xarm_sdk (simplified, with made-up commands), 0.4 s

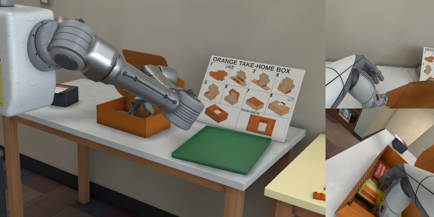R 616 -69 793, 8 -1 -100, 1 100 -1, 53, tips 13 16 134, 25 86 135, 6 83 135, -11 79 131. L 707 201 998, 11 -70 -71, -98 -19 3, 33, tips 15 -26 134, 25 -75 135, 7 -76 135, -11 -77 132. Base. Camera -714 -1077 1394, 78 54 -31, 57 -82 4
right.set_servo_cartesian([616.1, -69.0, 792.9, -179.2, 4.6, 179.4])
right.set_gripper_position(434)
right.move_thumb(12.9, 15.6, 133.7)
right.move_index(24.8, 86.2, 135.5)
right.move_middle(6.4, 83.4, 134.8)
right.move_ring(-11.4, 78.5, 131.4)
left.set_servo_cartesian([707.2, 200.7, 998.5, 177.5, -44.8, -77.5])
left.set_gripper_position(274)
left.move_thumb(14.6, -26.0, 133.8)
left.move_index(24.5, -75.3, 135.5)
left.move_middle(6.5, -76.0, 135.0)
left.move_ring(-11.2, -76.7, 131.6)
base.move(0.0, 0.0, 0.0)

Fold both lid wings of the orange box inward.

right.set_servo_cartesian([616.8, -69.4, 811.4, -179.0, 4.7, 179.4])
right.set_gripper_position(425)
right.move_thumb(13.0, 15.8, 134.1)
right.move_index(24.9, 84.9, 135.6)
right.move_middle(6.4, 84.4, 134.8)
right.move_ring(-11.4, 85.8, 131.4)
left.set_servo_cartesian([706.9, 200.7, 998.9, 177.6, -44.8, -77.5])
left.set_gripper_position(272)
left.move_thumb(14.3, -25.9, 133.8)
left.move_index(24.5, -75.1, 134.8)
left.move_middle(6.5, -75.4, 134.8)
base.move(-0.1, 0.0, 0.0)
